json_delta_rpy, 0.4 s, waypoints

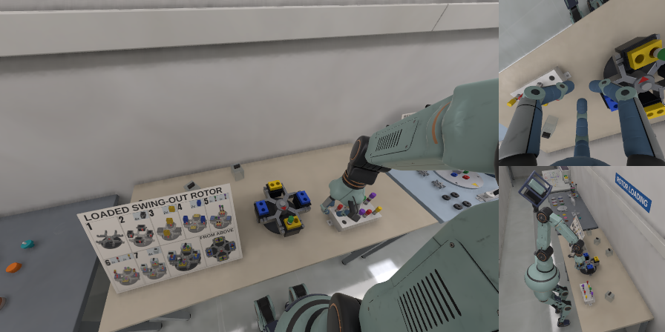R 245 -161 173, -1 1 -100, 85 53 0, 27, tips 0 -22 146, 19 11 147, -18 11 147. Base. Camera 51 189 683, 66 -19 -73, -27 -96 0

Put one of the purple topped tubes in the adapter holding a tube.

{"arm": {"position": {"x": -16.8, "y": -146.5, "z": -36.2}, "rotation": {"roll": -0.7, "pitch": -0.5, "yaw": 2.1}, "thumb": {"thumb_x": 0.0, "thumb_y": -0.1, "thumb_z": 0.0}, "index": {"index_x": -0.7, "index_y": 0.1, "index_z": -0.1}, "middle": {"middle_x": -0.1, "middle_y": 0.1, "middle_z": 0.0}}, "base": {"forward": 0.0, "left": 0.1, "turn_left": 0.0}}
